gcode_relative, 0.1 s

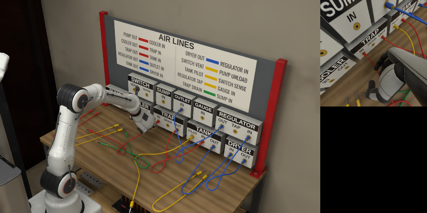R 711 129 110, 27 64 -72, 49 -73 -47, 23, tips 23 36 155, 24 97 156, 9 62 105, -14 57 94, -30 55 85. Base. Camera -510 -989 1251, 66 53 -53, 62 -78 0

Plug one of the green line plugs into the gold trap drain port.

G91 G1 X-3.6 Y4.5 Z-0.2 A0.1 B-2.1 C1.4 S22.6
